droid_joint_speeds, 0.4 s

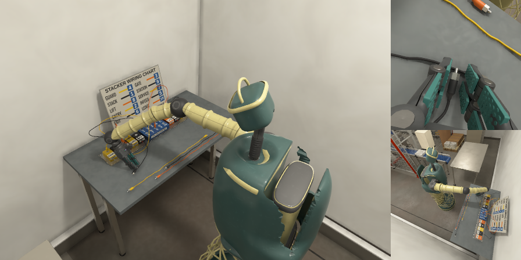R joints 96 4 45 54 -42 -92 21, 818 -25 885, -55 -14 -83, -24 97 -1, 24. Torso joints 725. Base. Camera -202 829 2212, 42 -65 -63, -83 -55 1

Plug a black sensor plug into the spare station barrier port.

[-0.01, -0.01, -0.01, -0.01, 0.00, 0.00, -0.02, 1.00, 0.000, 0.000, 0.000, 0.000]
